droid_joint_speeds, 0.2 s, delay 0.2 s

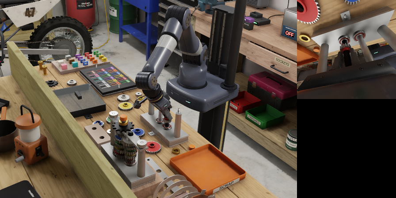R joints -22 51 66 15 90 29, 462 226 93, -49 9 -87, -18 -98 0, 25. Torso joints 514. Base. Camera 1472 1212 959, -59 -65 -49, -75 66 3

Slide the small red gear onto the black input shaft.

[0.00, 0.02, -0.01, 0.00, -0.01, -0.01, 0.67, 0.000, 0.000, 0.000, 0.00]
